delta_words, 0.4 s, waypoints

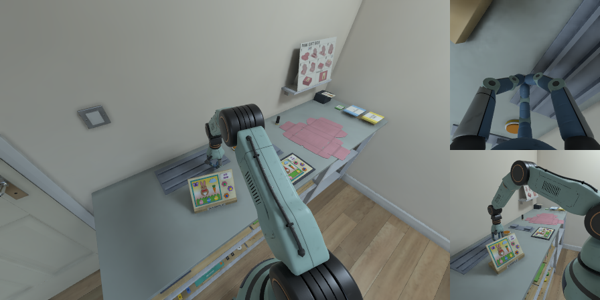R -50 717 637, 0 100 -1, -58 0 81, 5, tips 0 -10 145, 8 4 145, -12 6 145. Base. Camera 769, 0 68 73, 100 0 0

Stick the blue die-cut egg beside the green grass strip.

R right 113 away 32 tipaway 1 close 5t500511494i486492490m514492491 B501501500
